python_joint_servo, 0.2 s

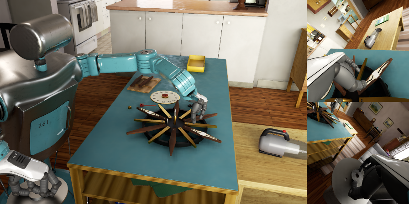R joints 109 86 -61 123 94 -74 13, 519 -342 163, 1 0 -100, 91 42 0, 20, tips 17 22 107, 17 69 108, 6 45 62. L joints 121 29 -94 70 61 -106 109, 713 294 92, -1 0 -100, -28 -96 0, 19, tips 15 -23 124, 15 -70 125, 7 -44 74. Torso joints 53. Base. Camera 958 -619 655, -39 79 -47, 89 45 1
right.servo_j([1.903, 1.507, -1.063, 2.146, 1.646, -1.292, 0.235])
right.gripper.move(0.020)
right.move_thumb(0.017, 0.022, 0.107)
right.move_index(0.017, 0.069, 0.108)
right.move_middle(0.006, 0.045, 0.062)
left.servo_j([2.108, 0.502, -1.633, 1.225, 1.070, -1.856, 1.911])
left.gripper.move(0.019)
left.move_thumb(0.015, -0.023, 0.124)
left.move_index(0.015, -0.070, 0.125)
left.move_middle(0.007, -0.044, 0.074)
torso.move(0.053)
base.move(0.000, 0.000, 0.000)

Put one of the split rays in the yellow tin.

right.servo_j([1.907, 1.507, -1.059, 2.146, 1.651, -1.297, 0.235])
right.gripper.move(0.005)
right.move_thumb(0.017, 0.034, 0.103)
right.move_index(0.019, 0.056, 0.102)
right.move_middle(0.006, 0.044, 0.062)
left.servo_j([2.073, 0.458, -1.645, 1.155, 1.064, -1.853, 1.977])
left.gripper.move(0.020)
left.move_thumb(0.015, -0.022, 0.124)
left.move_index(0.015, -0.071, 0.125)
torso.move(0.052)
